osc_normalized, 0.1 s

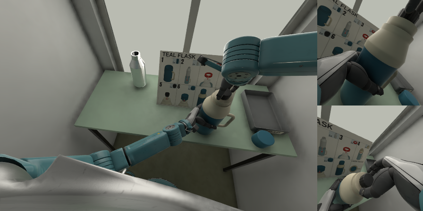R 489 -140 283, 1 0 -100, 78 -62 1, 54, tips 15 12 124, 24 81 126, 6 81 125. L 479 -146 111, 22 -93 -30, -97 -23 0, 96, tips 15 0 126, 21 -116 116, 5 -114 123. Camera 133 19 643, 55 14 -83, 25 -97 0

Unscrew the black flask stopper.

[-0.003, 0.001, -0.001, 0.001, 0.004, -0.005, -0.12, 0.000, 0.000, 0.000, 0.000, 0.000, 0.000, 0.000, 0.000, 0.000, 0.000, 0.000, 0.000, 0.000, 0.000, 0.000, -0.77, 0.000, 0.000, 0.000, 0.000, 0.000, 0.000, 0.000, 0.000, 0.000]
